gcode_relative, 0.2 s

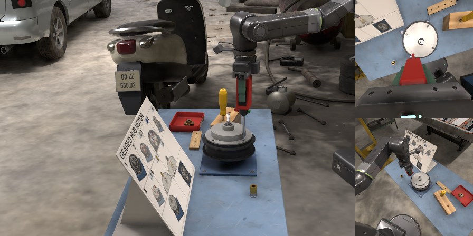R 569 -29 269, 0 0 -100, -61 -80 0, 42. Base. Camera 1152 1338 806, -24 -89 -38, -96 27 -4

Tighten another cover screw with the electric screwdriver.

G91 G1 X-1.2 Y0.0 Z-2.9 A-0.1 B-0.1 C0.0 S31.6
